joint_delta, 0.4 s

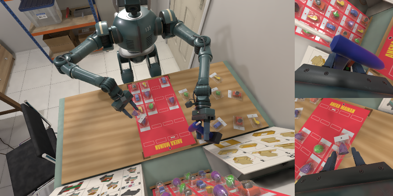R joints 100 48 -97 99 -89 54 11, 567 -144 914, 44 40 -81, 66 -75 -1, 47. L joints 98 20 -105 48 -100 15 -46, 808 131 1001, 89 -33 -30, -38 -20 -90, 43. Torso joints 270. Base. Camera 941 -120 1661, -51 9 -86, 24 97 -5

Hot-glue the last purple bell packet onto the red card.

R513318476405364538808498 L500501500501498500502497 B500500500
